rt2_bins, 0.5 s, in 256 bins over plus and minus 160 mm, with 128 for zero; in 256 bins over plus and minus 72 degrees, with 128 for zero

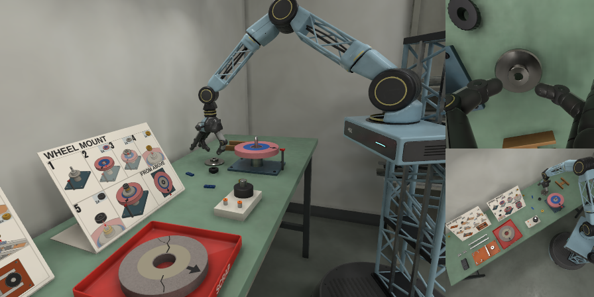R 706 -356 60, 0 0 -100, 75 -66 0, 48, tips 0 -39 164, 30 121 160, 0 33 160, -30 123 158. Camera 636 943 439, 2 -96 -27, -100 0 -6

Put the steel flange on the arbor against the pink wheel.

0 128 128 126 128 128 128 173 128 129 126 128 128 128 128 128 129 128 128 129
